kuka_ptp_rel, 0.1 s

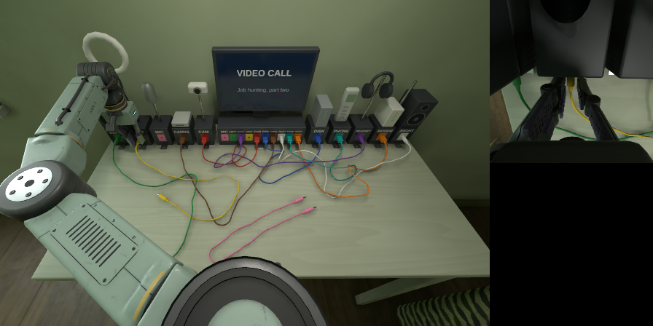R joints -65 92 87 59 -90 -89 5, 781 389 57, 8 1 -100, 3 -100 -1, 16. Torso joints 607. Base. Head 0 50. Camera 233 0 573, 65 0 -76, 0 -100 0

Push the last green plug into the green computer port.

PTP_REL {A1 -3.17, A2 0.41, A3 -0.81, A4 4.99, A5 -0.12, A6 -0.83, A7 -3.83}
GRIP(37.7)
